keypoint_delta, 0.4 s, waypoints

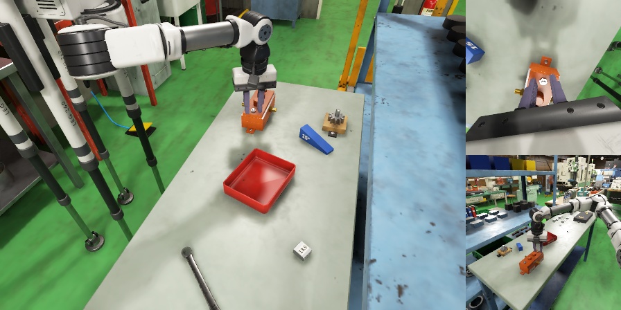R 42 470 686, -1 100 0, -99 -1 -15, 26. Base. Camera 536, -3 69 72, 100 4 0

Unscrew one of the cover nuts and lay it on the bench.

R500499500483500497517500502 B500500500
